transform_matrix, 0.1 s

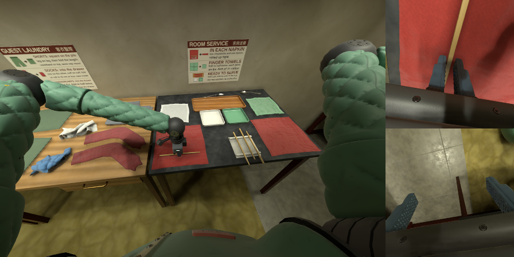R 83 -797 1095, 0 0 -100, 0 100 0, 110. L 549 15 815, 0 0 -100, 100 -1 0, 13. Base. Head -7 46. Camera 142 -14 1433, 69 -8 -72, -12 -99 0
right matrix: -1.000 0.000 -0.002 0.083 0.000 1.000 0.002 -0.797 0.002 0.002 -1.000 1.095; gripper: 0.110
left matrix: 0.014 1.000 0.001 0.549 1.000 -0.014 -0.002 0.015 -0.001 0.001 -1.000 0.815; gripper: 0.013
base: 0.000 0.000 0.000
head: -0.122 0.800

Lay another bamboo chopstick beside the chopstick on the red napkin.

right matrix: -1.000 0.000 -0.003 0.083 0.000 1.000 0.001 -0.797 0.003 0.001 -1.000 1.095
left matrix: 0.014 1.000 0.003 0.549 1.000 -0.014 -0.002 0.015 -0.002 0.003 -1.000 0.815; gripper: 0.016
base: 0.000 0.000 -0.001
head: -0.123 0.800
